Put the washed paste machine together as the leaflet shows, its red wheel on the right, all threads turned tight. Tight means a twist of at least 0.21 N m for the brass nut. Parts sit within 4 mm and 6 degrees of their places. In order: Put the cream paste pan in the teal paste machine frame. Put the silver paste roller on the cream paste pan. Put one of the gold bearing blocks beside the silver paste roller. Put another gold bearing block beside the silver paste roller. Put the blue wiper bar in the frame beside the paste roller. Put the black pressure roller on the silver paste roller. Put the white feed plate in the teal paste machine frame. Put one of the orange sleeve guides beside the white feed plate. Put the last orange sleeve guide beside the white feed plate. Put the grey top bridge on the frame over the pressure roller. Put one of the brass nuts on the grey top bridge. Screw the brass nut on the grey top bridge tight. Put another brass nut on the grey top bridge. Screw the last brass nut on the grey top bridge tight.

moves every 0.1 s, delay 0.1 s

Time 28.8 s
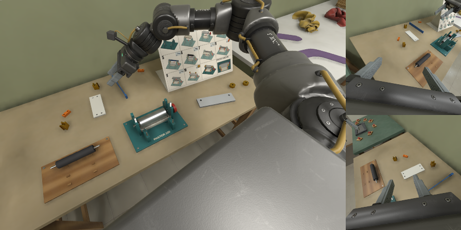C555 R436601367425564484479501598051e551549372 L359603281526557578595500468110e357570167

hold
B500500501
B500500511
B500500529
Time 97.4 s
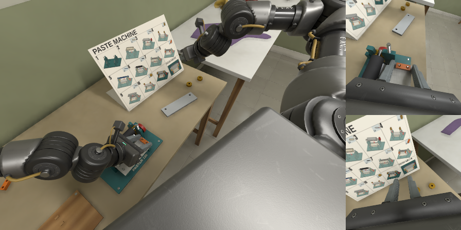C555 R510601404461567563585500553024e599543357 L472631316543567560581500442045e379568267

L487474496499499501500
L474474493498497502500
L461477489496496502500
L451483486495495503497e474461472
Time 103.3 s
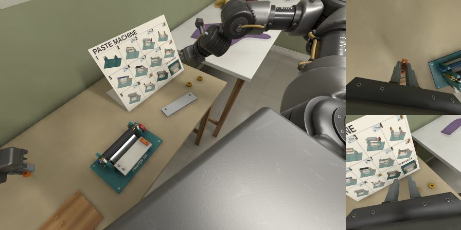C555 R510601404461567563585500553024e599543357 L393618286493598516592501538013e359526235

L553489505500483500500
L554490505500483500500e547473549
L554492505500483500500e552471546
L554493505500484499500e553478541
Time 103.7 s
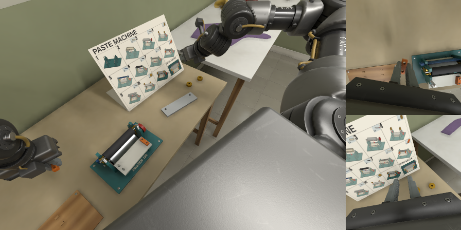C555 R510601404461567563585500553024e599543357 L412614288490598514582500557013e374517255

L555494505500485499500
L554496505499487499500
L552499505500488500500
L549502505500490500500
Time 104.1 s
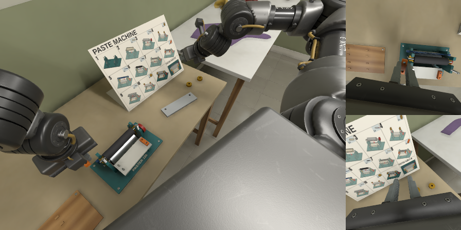C555 R510601404461567563585500553024e599543357 L437611290487599511567501575013e396510271

L537508504500493500500
L524515503500496499500
L510526501
L502533500
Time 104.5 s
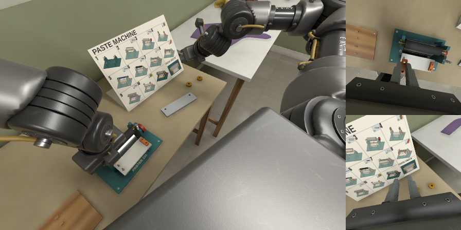C555 R510601404461567563585500553024e599543357 L452613292485598509558501581013e412513281

L500532499e505525511
L500524500
L501513500
hold
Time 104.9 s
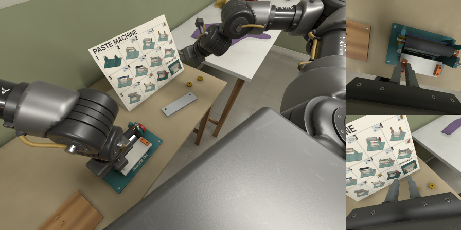C555 R510601404461567563585500553024e599543357 L454626292486599509558500582013e414522285

hold
hold
hold
hold
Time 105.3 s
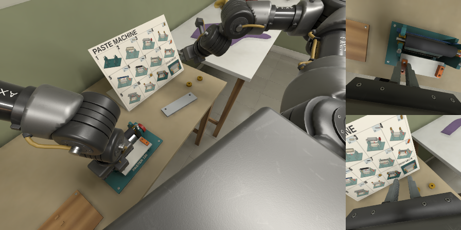C555 R510601404461567563585500553024e599543357 L454627292486599509558500582013e415524286

hold
L499500500501500501500
L499501499
L500501499501500501500
L500502499
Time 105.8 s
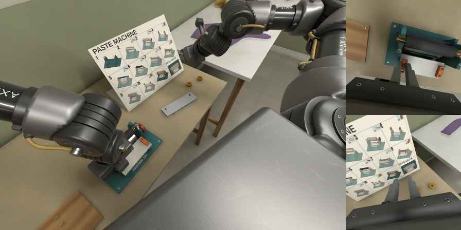C555 R510601404461567563585500553024e599543357 L454627292485598510558500582013e415524286

L500503500
L500504500500500501500
L500505500
L500506500
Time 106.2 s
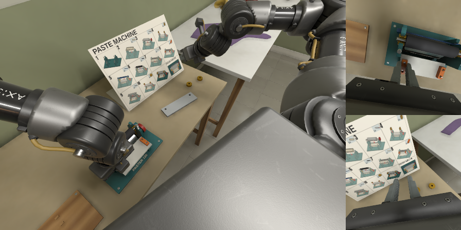C555 R510601404461567563585500553024e599543357 L454629292484598511558500582013e416525286

L500506500
L500506500
L500506500
L500506500
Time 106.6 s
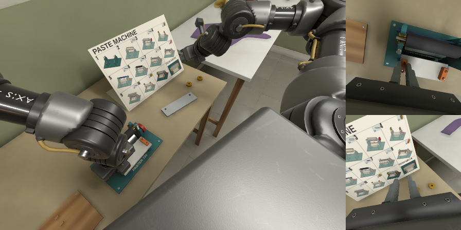C555 R510601404461567563585500553024e599543357 L454631292484598511558501582013e417527287

L500506500501500500500
L499504500
L499502499
hold
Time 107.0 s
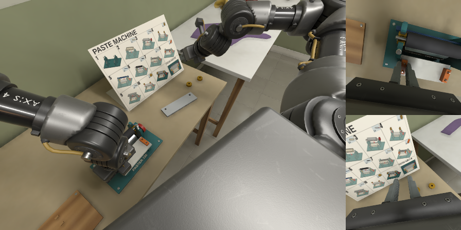C555 R510601404461567563585500553024e599543357 L454633292484598511558500582013e417529288

hold
hold
R499504492500503500520 L500500500500500500510
R498508484499507500540 L500499500500500500508
R497511480499512499540 L500492500
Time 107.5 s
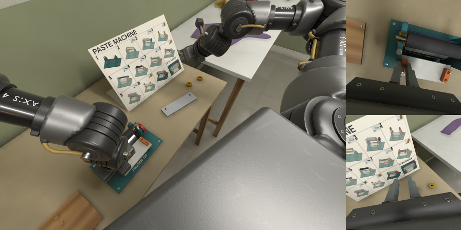C555 R510602403462567563586500552026e598543357 L454633292484598511558500582013e417529288

R497511481498516499539 L499482500
R497510482498518499500e434471524 L498472501
R498510484498520499500e421460520 L495465503
R499508487499521499500e413458513 L488459508501501502500
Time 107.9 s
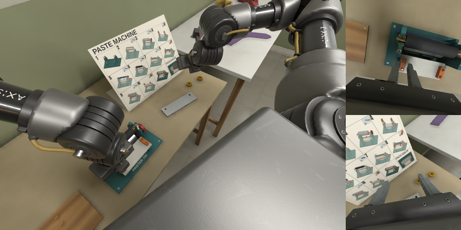C555 R509607395475569568594501534080e581537365 L454627292484598511558500582021e416523286

R499509487499521499500e411461505 L481454513502501504500
R499509488499521499500e416468497 L472456518503502505500
R500509489498521499500e424475491 L466461520504502505500e487462472
R500509489498521499500e432481487 L459468520505502507500e489463471
